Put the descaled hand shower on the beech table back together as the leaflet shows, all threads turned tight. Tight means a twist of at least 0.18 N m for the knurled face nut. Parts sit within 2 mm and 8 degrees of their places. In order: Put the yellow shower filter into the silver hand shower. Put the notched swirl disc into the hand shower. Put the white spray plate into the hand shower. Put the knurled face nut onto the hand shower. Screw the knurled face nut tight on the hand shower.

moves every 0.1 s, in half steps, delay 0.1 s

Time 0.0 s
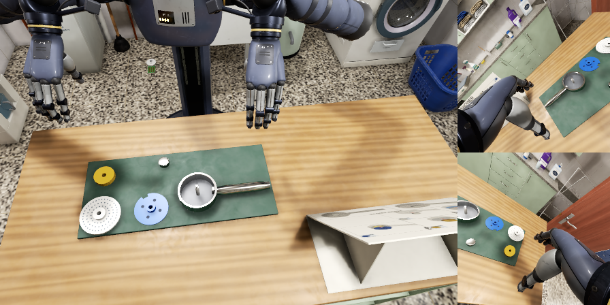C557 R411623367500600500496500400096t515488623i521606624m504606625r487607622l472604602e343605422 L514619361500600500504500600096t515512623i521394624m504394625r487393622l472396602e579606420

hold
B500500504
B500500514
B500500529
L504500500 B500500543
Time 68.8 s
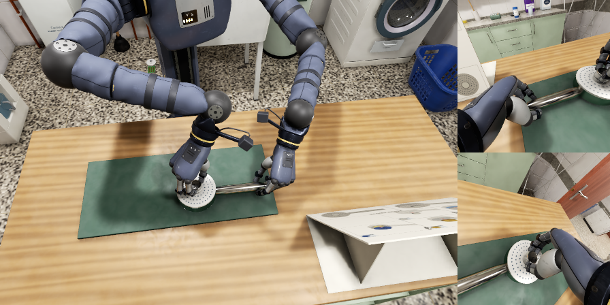C557 R480668335501600500430501429022t516527624i524564625m507565625r490542556l478542551e421601368 L522679340451587493485500599011t515471624i515434625m506455563r490457556l478459551e566643445

R498500501501594502500e574484511
R500500500500578500500e557492510
R500500500500548500500e534492509
hold
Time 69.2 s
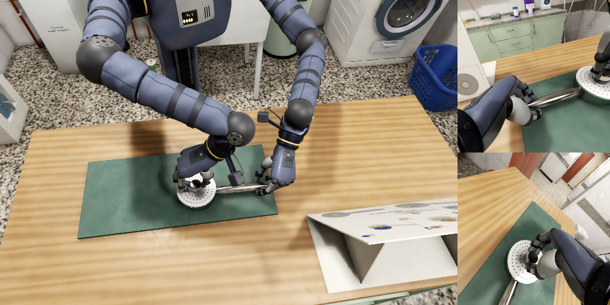C557 R480668335500600500400500492022t515528624i524564625m506565625r490543556l478542551e437599370 L522679340451587493485500599011t515471624i515434625m506455563r490457556l478459551e566643445

hold
hold
Rt501508498i499497499m500497499
R498500501500494500500t500501500i500499500m500499500
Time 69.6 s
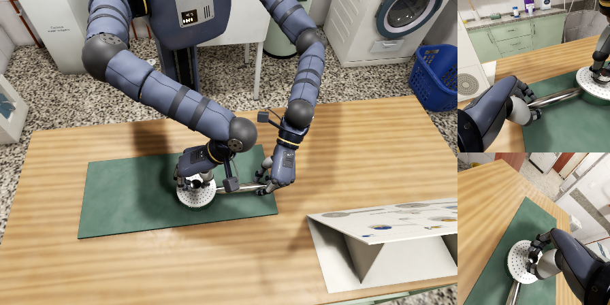C557 R480668335500600500400500499022t515527624i524564625m506565625r490543556l478542551e439598371 L522679340451587493485500599011t515471624i515434625m506455563r490457556l478459551e566643445

R498498501500468500500t500499500i500501500m500501500
R500498500500438500500t500498500i500503500m500503500
R500498500500414500500t499497500i500504500m500505500e452468500
R501498502500400500500t499496499i500506500m500505500r500499502l500499501
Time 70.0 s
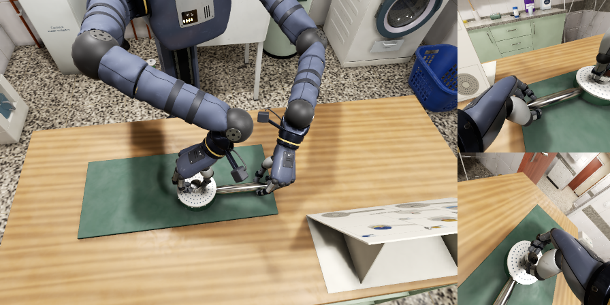C557 R480668335500600500406500467027t515524625i524566625m505567625r490543556l478542551e435596370 L522679340451587493485500599011t515471624i515434625m506455563r490457556l478459551e566643445

R499498502499396498500i500505500m500504500r500498504l500498503e423470502
R500500500499394498500t500498500m501502500r500497505l501498506
R500500500500394500500t500500501r500499506l500499504e408490506
R501500502500394500500i500501500r500500503l500500502
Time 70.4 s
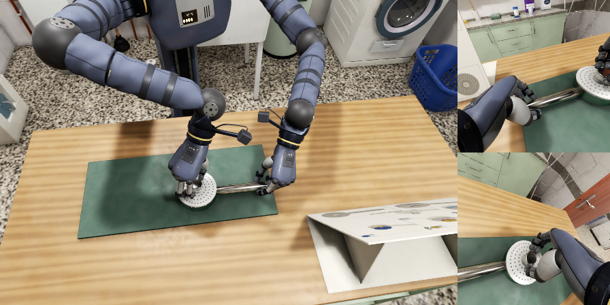C557 R480668335500600500458500409036t515520624i524571625m506572625r490540560l478540556e419590371 L522679340451587493485500599011t514471624i515434625m506455563r490457556l478459551e566643445

R501500502500394500500r500500502l500500502e395526510
R500498500499396498500r500500502
R498500499499404498500
R499500498501414498500r500500502l501500501e442512517 Lt502485496i502515496
